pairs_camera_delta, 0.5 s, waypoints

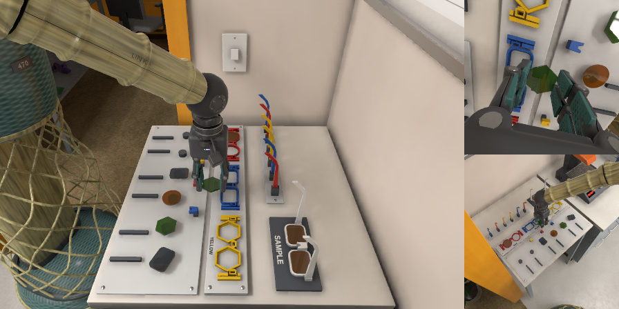R -50 61 760, 0 77 64, -100 -3 4, 44. Base. Camera 592, 0 -77 -64

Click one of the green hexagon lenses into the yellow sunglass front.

position x=+37 y=+67 z=-77 rotation rx=-0.4 ry=-1.3 rz=-1.4 grip=-4 | base forward=+0 left=+0 turn_left=+0.0
